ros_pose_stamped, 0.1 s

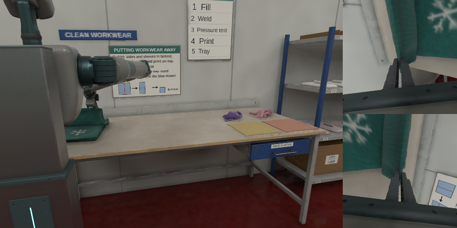R 649 -104 981, 75 -4 -66, 65 -6 75, 6. L 665 120 980, 76 -4 -65, -65 5 -76, 7. Base. Camera -844 -339 1285, 95 -19 -24, -20 -98 -2
right_pose: {position: {x: 0.6493, y: -0.1040, z: 0.9812}, orientation: {x: 0.666, y: 0.619, z: 0.290, w: 0.297}}
right_gripper: {position: 0.0061}
left_pose: {position: {x: 0.6648, y: 0.1196, z: 0.9797}, orientation: {x: -0.620, y: 0.665, z: -0.299, w: 0.290}}
left_gripper: {position: 0.0071}
base: {forward: 0.0000, left: 0.0000, turn_left: 0.000}

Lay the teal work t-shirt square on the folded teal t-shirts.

right_pose: {position: {x: 0.6221, y: -0.1021, z: 0.9590}, orientation: {x: 0.663, y: 0.616, z: 0.296, w: 0.306}}
right_gripper: {position: 0.0060}
left_pose: {position: {x: 0.6379, y: 0.1211, z: 0.9578}, orientation: {x: -0.617, y: 0.662, z: -0.305, w: 0.297}}
left_gripper: {position: 0.0067}
base: {forward: 0.0000, left: -0.0002, turn_left: 0.000}
